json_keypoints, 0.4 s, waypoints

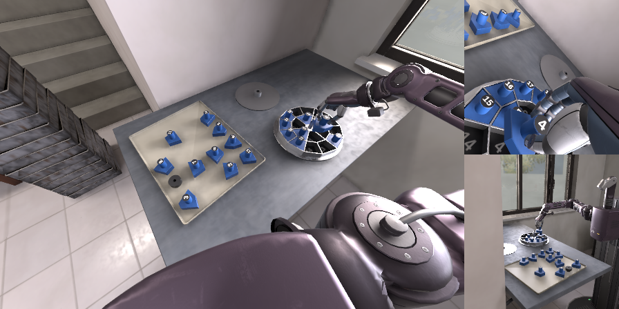R 370 -460 135, 0 0 -100, 91 41 0, 18, tips 13 24 105, 21 54 106, 5 54 105, -8 35 50, -18 34 45. Base. Head -20 57. Camera 115 -28 517, 51 -18 -84, -34 -94 0
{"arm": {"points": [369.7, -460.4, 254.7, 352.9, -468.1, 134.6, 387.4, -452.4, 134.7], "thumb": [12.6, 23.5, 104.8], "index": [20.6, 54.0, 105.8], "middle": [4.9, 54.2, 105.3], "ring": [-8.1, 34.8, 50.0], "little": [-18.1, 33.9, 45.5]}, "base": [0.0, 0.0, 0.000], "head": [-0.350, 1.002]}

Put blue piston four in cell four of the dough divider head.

{"arm": {"points": [367.8, -464.0, 214.4, 357.7, -469.1, 94.4, 378.7, -459.6, 94.5], "thumb": [13.5, 31.7, 102.8], "index": [19.7, 49.0, 104.2], "middle": [4.9, 51.2, 104.3], "ring": [-8.1, 34.9, 49.9], "little": [-17.9, 33.9, 45.4]}, "base": [0.0, 0.1, 0.000]}
